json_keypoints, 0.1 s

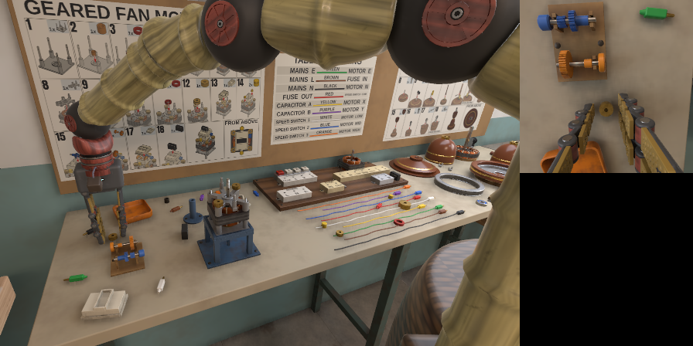R 413 724 26, 0 0 -100, -41 91 0, 34. Camera -174 368 459, 91 -1 -41, 1 -100 4
{"arm": {"points": [413.5, 724.0, 146.2, 424.0, 699.5, 26.2, 401.9, 748.4, 26.3]}}

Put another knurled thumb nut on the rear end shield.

{"arm": {"points": [413.1, 724.2, 146.6, 416.7, 715.1, 26.6, 408.5, 733.3, 26.6]}}
